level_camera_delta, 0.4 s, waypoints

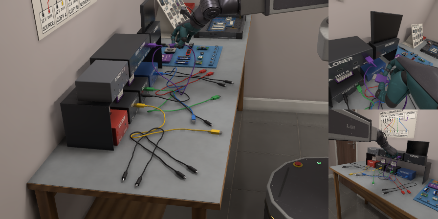R 15 581 1665, -46 87 -19, -28 7 96, 0, tips 18 32 105, 21 62 104, 7 32 70, -8 29 64, -17 31 56. Base. Camera 777, -2 46 89, 100 4 0

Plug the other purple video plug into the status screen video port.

R479460637499556501500t502520488i501483490m500500500r500500498l501500500 B500500500
